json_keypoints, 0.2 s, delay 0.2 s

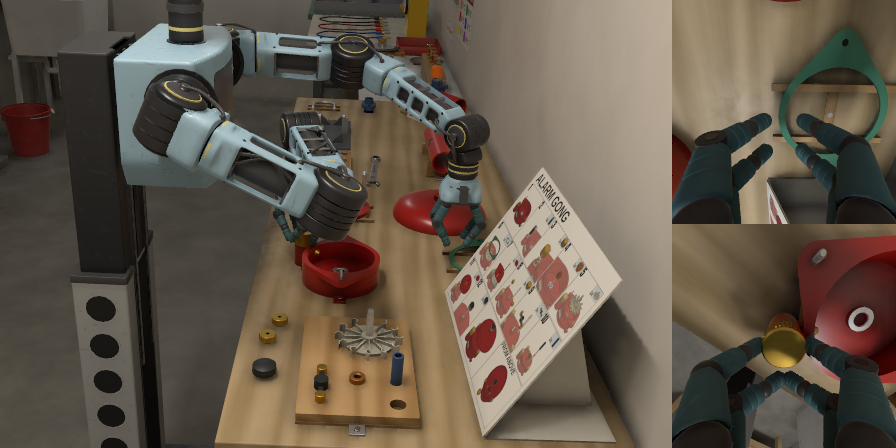R 255 31 66, 0 0 -100, 64 -77 0, 34, tips 19 -25 131, 19 25 131, -19 6 125, -19 -5 125. L 575 65 63, 0 0 -100, 100 1 0, 24, tips 19 20 131, 19 -20 131, -19 -20 131, -19 20 131. Base. Camera 335 -1371 733, 0 91 -41, 100 2 4
{"right": {"points": [255.1, 31.0, 186.5, 237.7, 51.5, 66.4, 272.5, 9.9, 66.5], "thumb": [18.6, -25.2, 130.7], "index": [18.6, 25.3, 131.2], "middle": [-18.6, 5.8, 124.8], "ring": [-18.6, -5.2, 124.8]}, "left": {"points": [574.8, 65.0, 182.8, 596.9, 64.9, 62.9, 553.3, 64.4, 62.8], "thumb": [18.6, 19.9, 130.6], "index": [18.6, -19.9, 130.5], "middle": [-18.6, -19.9, 130.5], "ring": [-18.6, 20.4, 130.9]}, "base": [0.0, 0.0, 0.000]}

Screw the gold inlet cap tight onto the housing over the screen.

{"right": {"points": [254.8, 30.6, 187.1, 241.5, 47.4, 67.1, 267.9, 13.5, 67.1], "thumb": [18.6, -26.2, 130.7], "index": [18.6, 24.2, 131.1], "middle": [-18.6, 4.8, 124.8], "ring": [-18.6, -6.2, 124.8]}, "left": {"points": [574.9, 64.6, 182.7, 597.1, 64.7, 62.8, 553.4, 64.3, 62.7], "thumb": [18.6, 20.2, 130.3], "index": [18.6, -19.8, 130.6], "middle": [-18.6, -19.8, 130.6], "ring": [-18.6, 19.6, 130.6]}, "base": [-0.2, -0.2, 0.000]}
